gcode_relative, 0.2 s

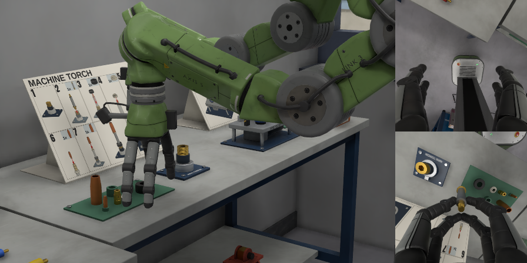R 550 -430 972, 1 0 -100, -2 100 0, 13, tips 18 -14 146, 18 15 146, -18 5 146, -18 -5 146. L 375 100 987, 0 0 -100, 0 -100 0, 126, tips 18 74 147, 18 -74 147, -18 -74 147, -18 74 147. Base. Camera 64 1147 1363, 20 -95 -25, -98 -21 -1

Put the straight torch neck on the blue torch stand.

T1 G91 G1 X-26.5 Y-47.4 Z9.3 A0.0 B0.0 C0.0 S0.0
